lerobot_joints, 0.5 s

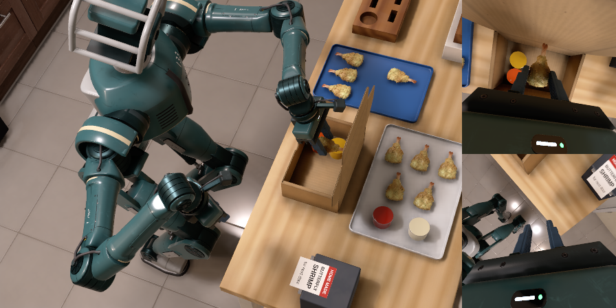R joints 94 71 -52 110 -66 107 -10, 375 -298 208, 19 32 -93, 86 -51 -1, 30. L joints 100 9 -77 79 -104 99 67, 538 -8 133, 37 1 -93, -2 -100 -2, 40. Torso joints 253. Base. Camera 781 -859 1563, -27 45 -85, 93 36 -11
{"right_j1.pos": 94.3, "right_j2.pos": 71.1, "right_j3.pos": -51.6, "right_j4.pos": 110.1, "right_j5.pos": -65.7, "right_j6.pos": 107.4, "right_j7.pos": -10.3, "right_grip.pos": 28, "left_j1.pos": 99.5, "left_j2.pos": 9.1, "left_j3.pos": -77.2, "left_j4.pos": 79.3, "left_j5.pos": -104.1, "left_j6.pos": 98.7, "left_j7.pos": 66.6, "left_grip.pos": 36, "t1.pos": 253.0, "forward.pos": 0.0, "left.pos": 0.0, "turn_left.pos": 0.0}

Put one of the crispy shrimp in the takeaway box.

{"right_j1.pos": 94.2, "right_j2.pos": 71.2, "right_j3.pos": -51.6, "right_j4.pos": 110.1, "right_j5.pos": -65.7, "right_j6.pos": 107.4, "right_j7.pos": -10.4, "right_grip.pos": 28, "left_j1.pos": 92.7, "left_j2.pos": 0.3, "left_j3.pos": -83.1, "left_j4.pos": 72.9, "left_j5.pos": -110.0, "left_j6.pos": 90.6, "left_j7.pos": 69.8, "left_grip.pos": 34, "t1.pos": 253.0, "forward.pos": 0.0, "left.pos": 0.0, "turn_left.pos": 0.0}
